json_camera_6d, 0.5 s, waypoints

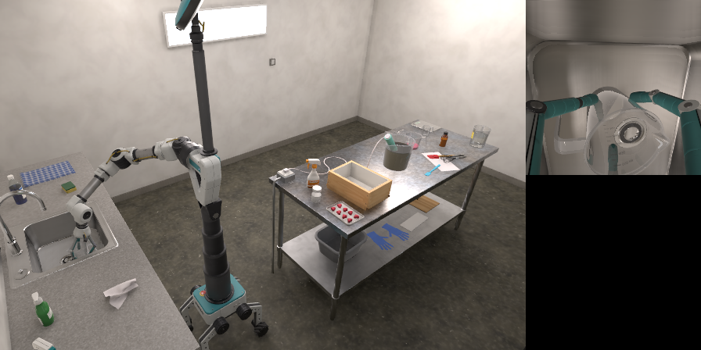R -1020 452 1954, -23 88 42, -97 -16 -21, 76, tips 0 -32 200, 31 16 200, -58 33 200. Base. Camera 2236, 0 -85 -53
{"arm": {"position": [-1.020, 0.452, 1.954], "rotation": [0.116, 0.457, -0.882, -0.966, -0.156, -0.208], "gripper": 0.076, "thumb": [0.000, -0.032, 0.200], "index": [0.031, 0.016, 0.200], "middle": [-0.058, 0.033, 0.200]}, "base": [0.000, 0.000, 0.000]}

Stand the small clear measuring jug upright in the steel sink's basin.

{"arm": {"position": [-1.020, 0.471, 1.964], "rotation": [0.118, 0.458, -0.881, -0.964, -0.160, -0.212], "gripper": 0.061, "thumb": [0.000, -0.018, 0.197], "index": [0.014, 0.006, 0.195], "middle": [-0.038, 0.021, 0.200]}, "base": [0.000, 0.000, 0.000]}
